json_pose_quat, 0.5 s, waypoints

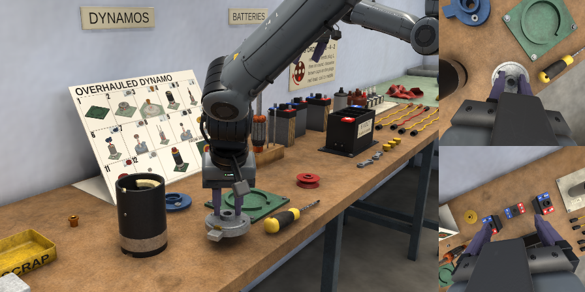R 468 -321 282, 42 -7 -91, -17 -99 0, 94. L 193 381 66, 25 -25 -93, -71 -70 0, 29. Base. Camera -309 937 427, 65 -70 -30, -73 -68 -1
{"right": {"position": [0.468, -0.321, 0.282], "rotation": [0.018, 0.973, -0.083, 0.216], "gripper": 0.094}, "left": {"position": [0.193, 0.381, 0.066], "rotation": [0.069, 0.907, -0.379, 0.168], "gripper": 0.029}, "base": [0.000, 0.000, 0.000]}

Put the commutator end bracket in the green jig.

{"right": {"position": [0.467, -0.322, 0.282]}, "left": {"position": [0.224, 0.318, 0.072], "rotation": [0.014, 0.978, -0.101, 0.181], "gripper": 0.000}}
